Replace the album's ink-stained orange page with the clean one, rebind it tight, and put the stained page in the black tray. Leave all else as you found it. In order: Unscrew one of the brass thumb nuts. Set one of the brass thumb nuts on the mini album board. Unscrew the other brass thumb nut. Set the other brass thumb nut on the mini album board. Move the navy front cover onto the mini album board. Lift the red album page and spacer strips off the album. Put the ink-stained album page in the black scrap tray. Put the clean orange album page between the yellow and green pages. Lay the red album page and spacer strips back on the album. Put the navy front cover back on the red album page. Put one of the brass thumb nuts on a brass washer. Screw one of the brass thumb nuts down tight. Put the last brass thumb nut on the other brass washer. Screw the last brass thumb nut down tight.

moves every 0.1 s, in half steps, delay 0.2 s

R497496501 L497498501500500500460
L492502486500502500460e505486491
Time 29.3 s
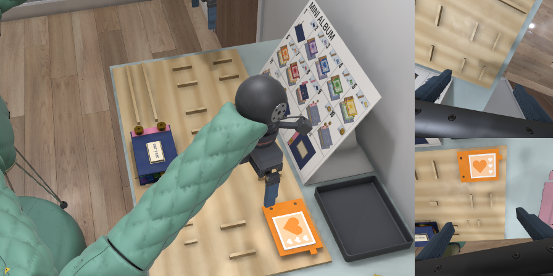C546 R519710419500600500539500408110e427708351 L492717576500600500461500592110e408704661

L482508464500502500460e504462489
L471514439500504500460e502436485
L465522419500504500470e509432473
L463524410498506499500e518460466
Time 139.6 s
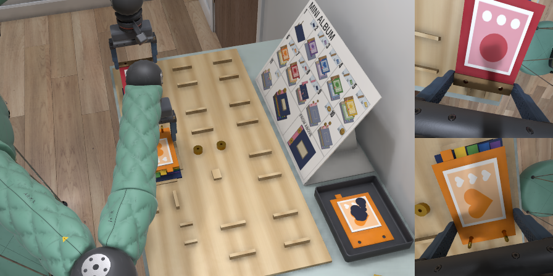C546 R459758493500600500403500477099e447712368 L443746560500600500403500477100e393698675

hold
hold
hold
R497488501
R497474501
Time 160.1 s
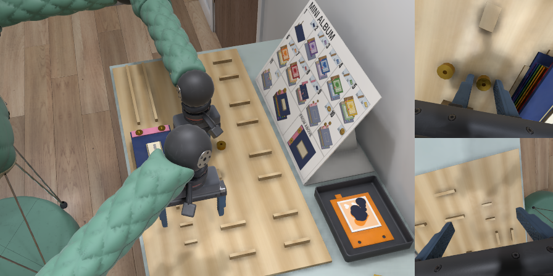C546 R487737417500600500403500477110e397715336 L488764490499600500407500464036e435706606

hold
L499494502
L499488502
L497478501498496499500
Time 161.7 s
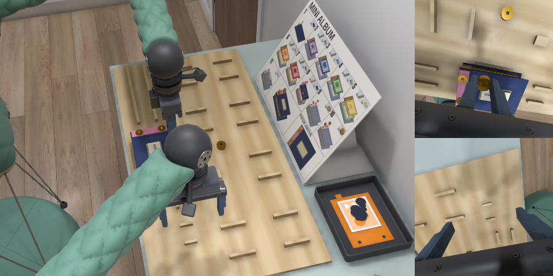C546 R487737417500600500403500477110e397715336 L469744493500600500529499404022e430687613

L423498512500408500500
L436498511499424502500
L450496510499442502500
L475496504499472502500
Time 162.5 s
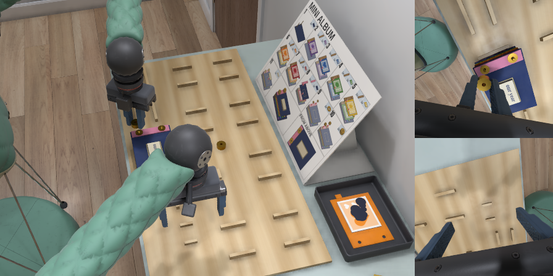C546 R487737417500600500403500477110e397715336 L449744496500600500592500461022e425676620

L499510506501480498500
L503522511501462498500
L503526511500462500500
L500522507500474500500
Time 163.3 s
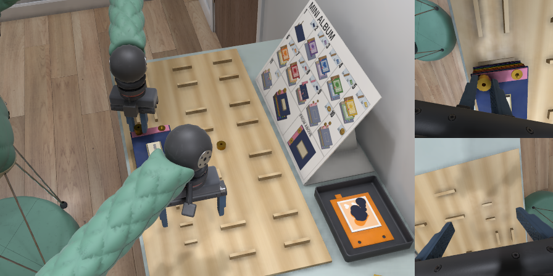C546 R487737417500600500403500477110e397714336 L450751498500600500599500486022e425676620

hold
L497498501500546500500
L497498501500592500500
L497498501500612500500
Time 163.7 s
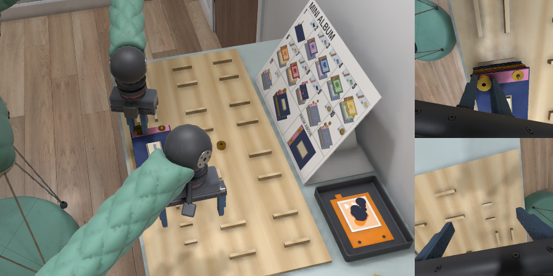C546 R487737417500600500403500477110e397714336 L450752498500600500599500483022e425677620

L497498501500614500500
L497498501500612500500
L497498501500612500500
L497498501500610500500
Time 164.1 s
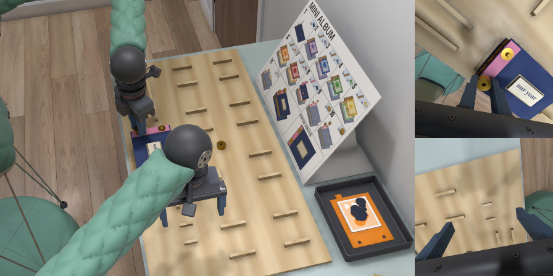C546 R487737417500600500403500477110e397714336 L450752498500600500555500416022e427683621

L497498501500614500500
L497498501500614500500
L497498501500614500500
L497498501500612500500
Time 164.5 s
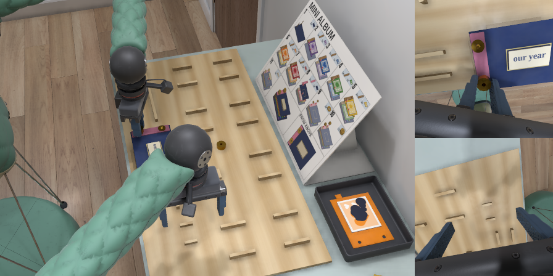C546 R487737417500600500403500477110e397715336 L450752498500600500486500401022e428690622

L497498501500610500500
L497498501500614500500
L497498501500614500500
L497498501500614500500
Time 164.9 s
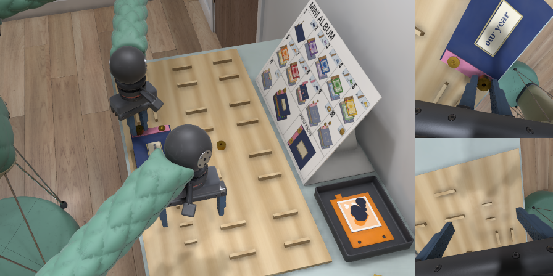C546 R487737417500600500403500477110e397715336 L450752498500600500412500452022e429696623

L497498501500614500500
L497498501500614500500
L497498501500614500500
L497498501500614500500
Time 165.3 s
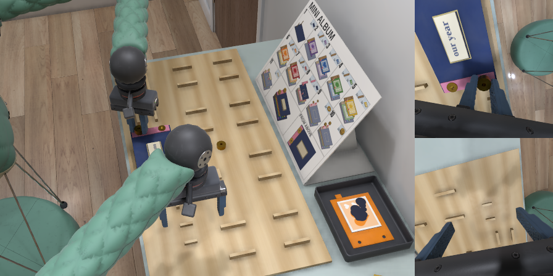C546 R487737417500600500403500477110e397715336 L450752498500600500406500533022e429701623

L497498501500614500500
L497498501500610500500
L497498501500610500500
L497498501500612500500
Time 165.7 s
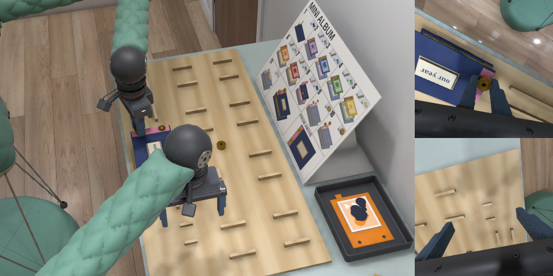C546 R487737417500600500403500477110e397715336 L450752498500600500461500592022e430705622

L497500501500614500500
L497500501500612500500
L497500501500614500500
L497500501500612500500
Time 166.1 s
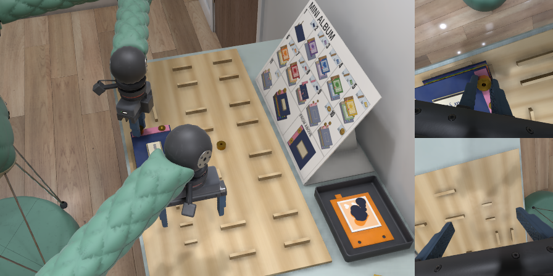C546 R487737417500600500403500477110e397714336 L450752498500600500542500591022e430708622

L497500501500604500500
L497500501500568500500
hold
hold
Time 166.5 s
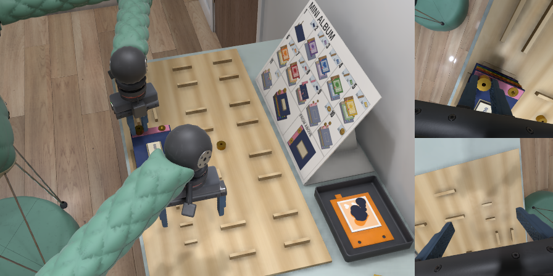C546 R487737417500600500403500477110e397714336 L450752498500600500591500542022e430710622

hold
L497500501500500500515
L497500501500500500514
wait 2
L497496501500474500500
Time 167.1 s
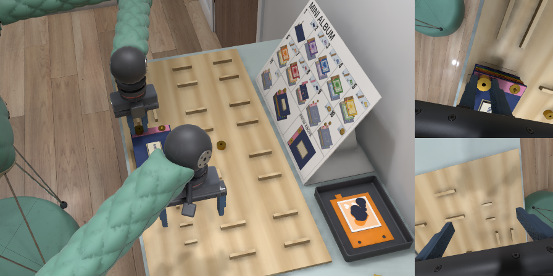C546 R487737417500600500403500477110e397715336 L450752498500600500595500531030e431711622

L497496501500430500500
L497496501500398500500e501486494
L497496501500386500500
L497496501500388500500
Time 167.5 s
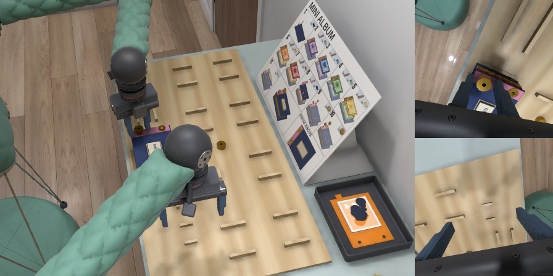C546 R487737417500600500403500477110e397715336 L450752498500600500590500544036e431710622

L497498501500390500500
L497496501501388498500
L497496501501386498500
L497496501498386499500
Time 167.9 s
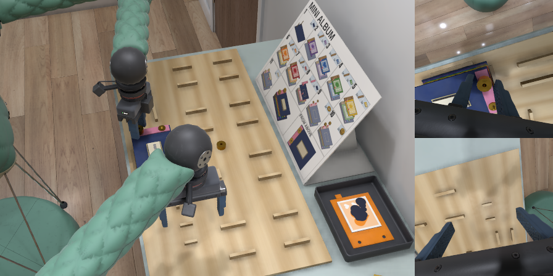C546 R487737417500600500403500477110e397715336 L449752498499600500519500598036e430707622

L499498502498386499500
L498498503500386500500
L497496501500388500500
L497496501500388500500
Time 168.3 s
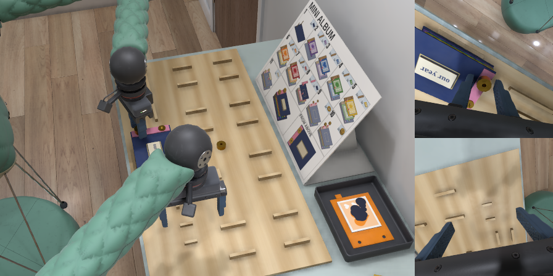C546 R487737417500600500403500477110e397715336 L449752498500600500449500586036e430703622

L497496501500388500500
L497498501500388500500
L497498501500388500500
L497496501500386500500
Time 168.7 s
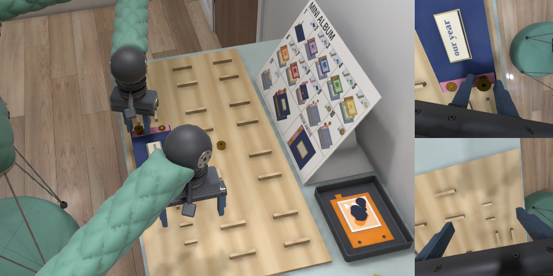C546 R487737417500600500403500477110e397715336 L450752498500600500400500509036e429700622

L497496501501390498500e499476495
L497496501501388498500
L497496501500388500500
L497496501500386500500
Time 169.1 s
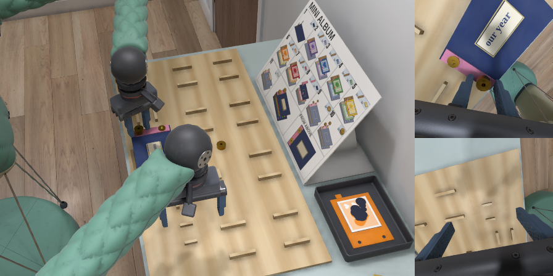C546 R487737417500600500403500477110e397715336 L449752498500600500426500433036e429695622

L497498501500388500500
L497496501501388498500
L499496502501388498500
L497496501500388500500
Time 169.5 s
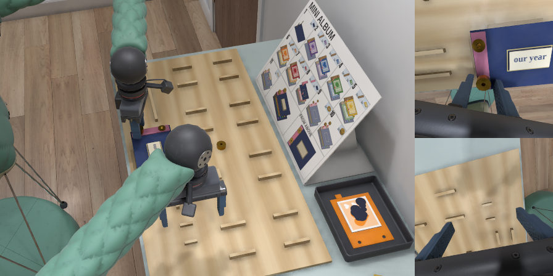C546 R487737417500600500403500477110e397715336 L449752498499600500500500400036e428690622

L497496501498386499500
L497498501500388500500
L497496501500386500500
L497496501500410500500
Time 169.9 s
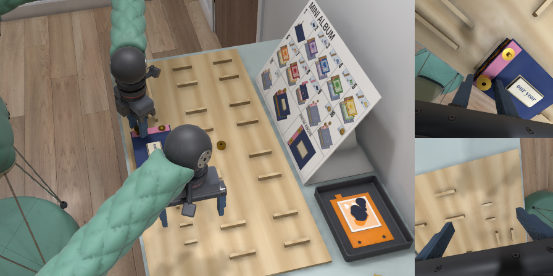C546 R487737417500600500403500477110e397715336 L449752498500600500573500432036e427683621

L499498502500458500500
L499498502500488500500
hold
hold
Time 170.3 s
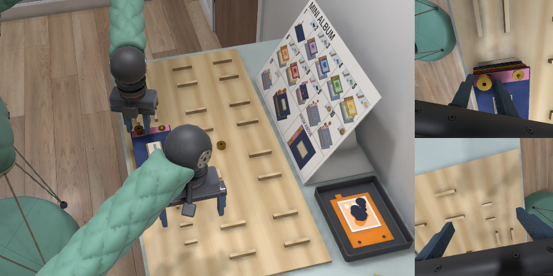C546 R487737417500600500403500477110e397715336 L449752498500600500599500486036e425678621

L497496501500502500464
hold
hold
hold
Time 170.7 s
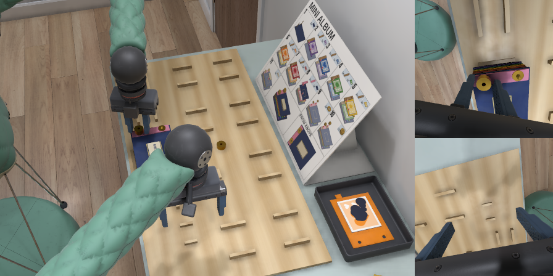C546 R487737417500600500403500477110e397715336 L450752498500600500599500486024e425678621

L497498501500524500500
L497498501500568500500
L497498501500600500500
L497498501498612499500
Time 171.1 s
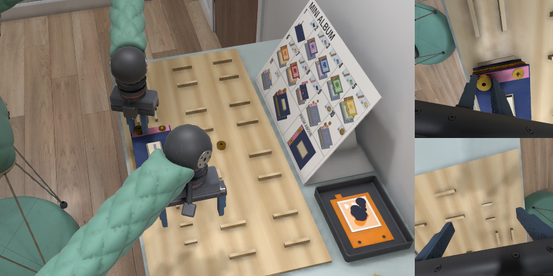C546 R487737417500600500403500477110e397715336 L450752498500600500596500473023e426678621

L497498501498612499500
L497498501500614500500
L497498501500612500500
L496498500500612500500
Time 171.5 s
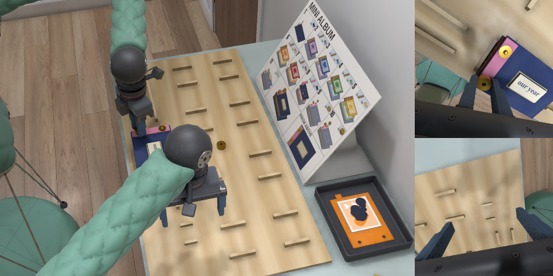C546 R487737417500600500403500477110e397715336 L450752498500600500555500417023e427686622

L496498500500614500500
L497498501500614500500e508528495
L497498501500614500500
L497498501500614500500
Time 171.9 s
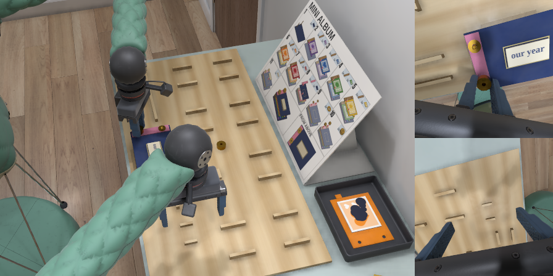C546 R487737417500600500403500477110e397715336 L449752498500600500466500406023e428692622

L497498501500612500500
L497498501500612500500
L497498501500612500500
L497498501500612500500
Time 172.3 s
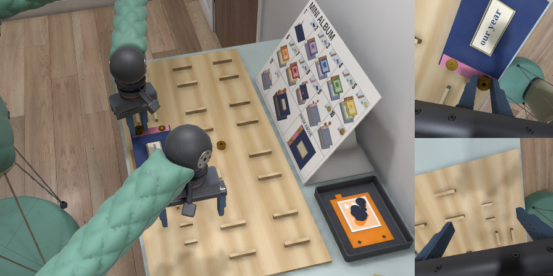C546 R487737417500600500403500477110e397715336 L449752498500600500407500462023e429697623

L497498501500614500500
L497498501500614500500
L497498501500614500500
L497498501500614500500
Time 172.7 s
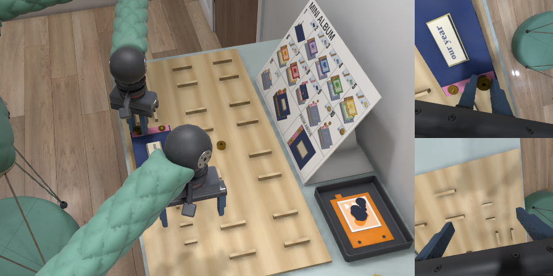C546 R487737417500600500403500477110e397715336 L449752498500600500409500542023e429701623

L497498501500610500500
L497498501500612500500
L497498501500612500500
L497498501500612500500
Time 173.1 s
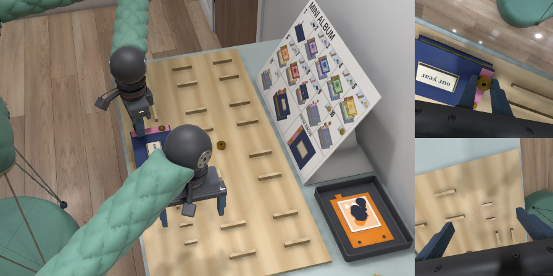C546 R487737417500600500403500477110e397715336 L450752498500600500471500596023e430705623

L497498501500614500500
L497498501500612500500
L497498501500612500500
L497498501500614500500
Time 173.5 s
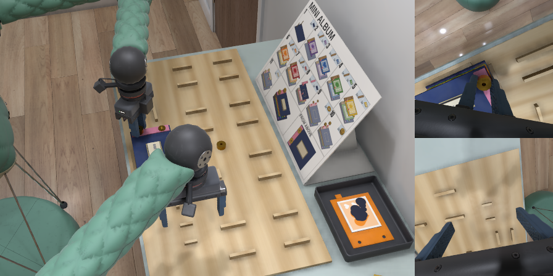C546 R487737417500600500403500477110e397715336 L450752498500600500551500586023e430708622

L497498501500588500500
L497498501500544500500
hold
hold
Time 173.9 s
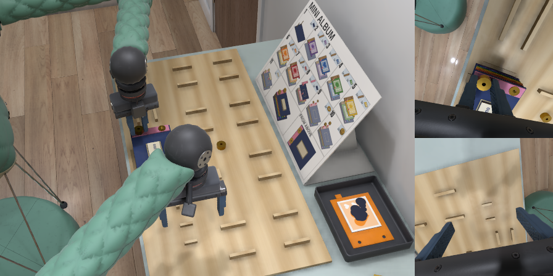C546 R487737417500600500403500477110e397715336 L449752498500600500594500533023e430711622

hold
L497498501500500500514
L497498501500500500513
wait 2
L497498501500498500500
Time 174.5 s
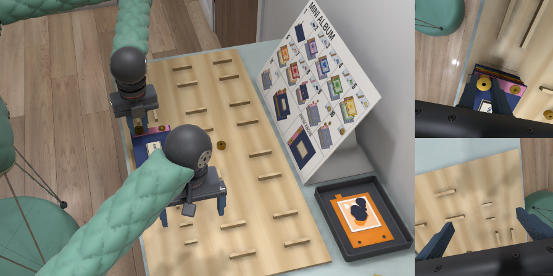C546 R487737417500600500403500477110e397715336 L449752498500600500595500531023e430711622

L497496501500466500500
L497496501500422500500
L499496502500394500500
L499498502500390500500
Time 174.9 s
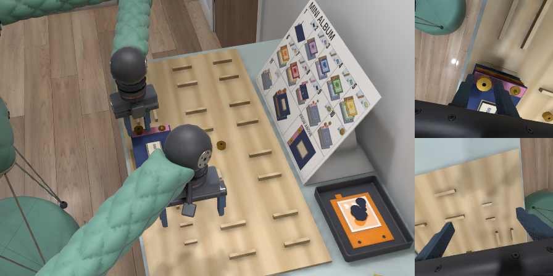C546 R487737417500600500403500477110e397715336 L449752498500600500592500540036e431711622

L497498501500388500500
L496498502500390500500
L497496501500388500500
L497496501500388500500e500482496
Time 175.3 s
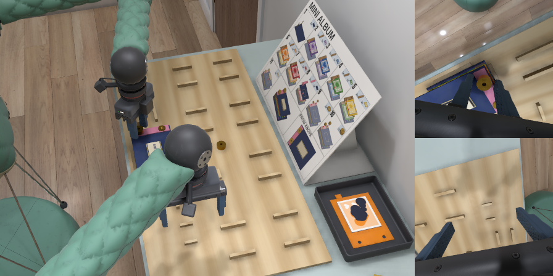C546 R487737417500600500403500477110e397715336 L450752498500600500535500594036e430708622

L497496501500386500500
L497496501500386500500
L497498501500388500500
L497498501500388500500
